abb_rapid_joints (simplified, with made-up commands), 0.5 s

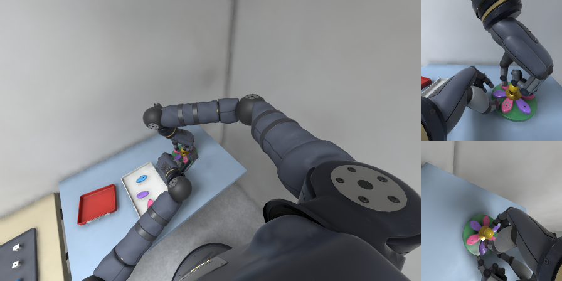R joints 74 26 -88 86 68 -110 163, 533 -167 52, 4 17 -99, -23 -96 -17, 18, tips 15 24 125, 15 70 126, 6 44 74, -10 40 66, -21 39 60. L joints 26 2 -67 96 -33 -77 109, 517 -114 33, 50 -43 -75, -83 -48 -28, 19, tips 15 -23 124, 15 -70 125, 6 -43 75, -10 -40 66, -21 -39 60. Torso joints 719. Base. Camera 115 -42 588, 55 -36 -75, -54 -84 0
T_ROB_R: MoveAbsJ [74.3,26.1,-87.9,85.7,68.4,-110.2,162.8], v10, fine, tool0;
T_ROB_R: g_MoveTo 17.9;
T_ROB_R: Set_thumb [15.5,24.1,124.8];
T_ROB_R: Set_index [15.1,70.3,125.8];
T_ROB_R: Set_middle [6.1,43.7,73.8];
T_ROB_R: Set_ring [-9.7,40.0,65.7];
T_ROB_R: Set_little [-21.4,39.4,59.7];
T_ROB_L: MoveAbsJ [26.4,2.0,-67.4,95.8,-33.3,-76.6,109.2], v10, fine, tool0;
T_ROB_L: g_MoveTo 19.0;
T_ROB_L: Set_thumb [15.5,-22.7,124.1];
T_ROB_L: Set_index [15.4,-70.3,125.4];
T_ROB_L: Set_middle [6.2,-43.1,74.6];
T_ROB_L: Set_ring [-9.8,-40.3,65.8];
T_ROB_L: Set_little [-21.0,-39.5,59.9];
Set_torso [719.1];
Set_base [0.0,0.0,0.0];

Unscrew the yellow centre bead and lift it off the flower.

T_ROB_R: MoveAbsJ [74.3,26.0,-87.8,85.3,68.5,-110.2,162.7], v10, fine, tool0;
T_ROB_R: g_MoveTo 7.1;
T_ROB_R: Set_thumb [14.5,31.5,124.8];
T_ROB_R: Set_index [15.1,62.0,125.9];
T_ROB_R: Set_middle [6.0,43.9,74.1];
T_ROB_R: Set_ring [-9.7,40.1,65.4];
T_ROB_R: Set_little [-20.8,39.3,59.0];
T_ROB_L: MoveAbsJ [26.3,1.9,-67.6,95.2,-33.5,-76.5,109.4], v10, fine, tool0;
T_ROB_L: g_MoveTo 24.9;
T_ROB_L: Set_thumb [9.6,-16.9,124.3];
T_ROB_L: Set_index [15.4,-70.7,125.1];
T_ROB_L: Set_middle [6.2,-43.1,74.7];
T_ROB_L: Set_ring [-9.4,-40.3,65.8];
T_ROB_L: Set_little [-20.7,-39.5,60.0];
Set_base [-0.1,0.0,0.0];
